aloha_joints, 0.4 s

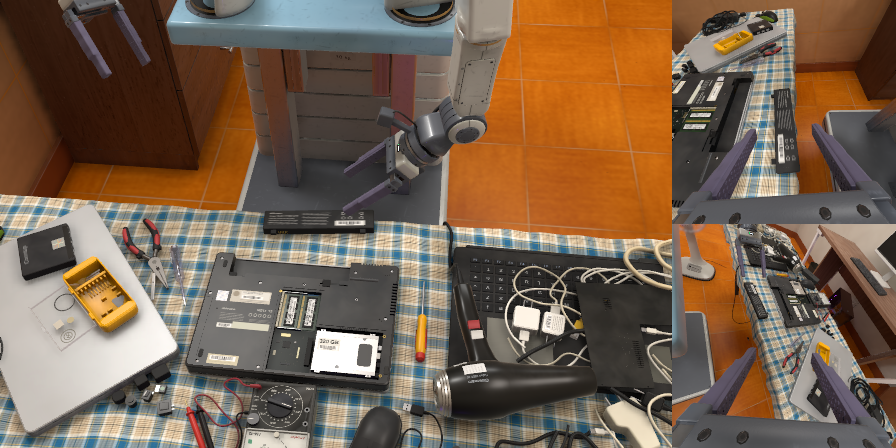R joints 76 15 142 46 63 -6, 473 -312 895, 53 54 -66, 85 -40 35, 80. L joints 17 53 135 87 47 -12, 567 87 716, 8 -74 -67, -99 -10 -1, 80. Torso joints 603. Camera 1409 212 1655, -63 -12 -77, -13 99 -4
[0.298, 0.928, 2.356, 1.517, 0.823, -0.212, 1.00, 1.324, 0.267, 2.481, 0.806, 1.095, -0.105, 1.00, 0.603]

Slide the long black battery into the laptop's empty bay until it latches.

[0.257, 0.963, 2.332, 1.554, 0.830, -0.204, 1.00, 1.325, 0.268, 2.480, 0.805, 1.095, -0.105, 1.00, 0.603]
